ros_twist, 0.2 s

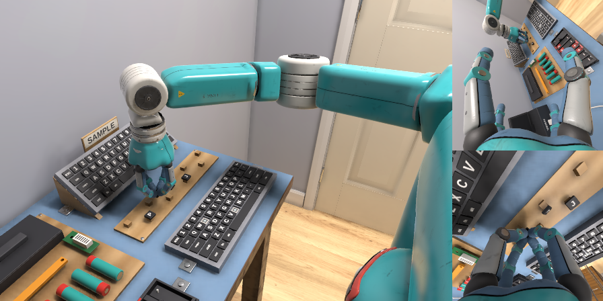R 539 -184 41, -1 1 -100, -100 2 1, 4, tips 0 -9 121, 10 0 122, 0 8 121, -9 0 122. L 438 201 261, 27 -80 -53, -94 -12 -31, 126, tips 0 73 123, 73 0 123, 0 -73 123, -73 0 123. Base. Camera 190 218 501, 36 -73 -58, -89 -45 2

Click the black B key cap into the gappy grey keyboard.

right_twist: {linear: {x: -0.105, y: -0.032, z: 0.013}, angular: {x: 0.00, y: 0.00, z: 0.00}}
right_gripper: {position: 0.000}
right_thumb: {thumb_x: 0.000, thumb_y: 0.006, thumb_z: -0.003}
right_index: {index_x: -0.006, index_y: 0.000, index_z: -0.008}
right_middle: {middle_x: 0.000, middle_y: -0.007, middle_z: -0.005}
right_ring: {ring_x: 0.013, ring_y: 0.000, ring_z: -0.006}
left_twist: {linear: {x: 0.000, y: 0.000, z: 0.000}, angular: {x: 0.00, y: 0.00, z: 0.00}}
left_gripper: {position: 0.126}
left_thumb: {thumb_x: 0.000, thumb_y: 0.000, thumb_z: 0.000}
left_index: {index_x: 0.000, index_y: 0.000, index_z: 0.000}
left_middle: {middle_x: 0.000, middle_y: 0.000, middle_z: 0.000}
left_ring: {ring_x: 0.000, ring_y: 0.000, ring_z: 0.000}
cmd_vel: {linear: {x: 0.000, y: 0.000}, angular: {z: 0.00}}
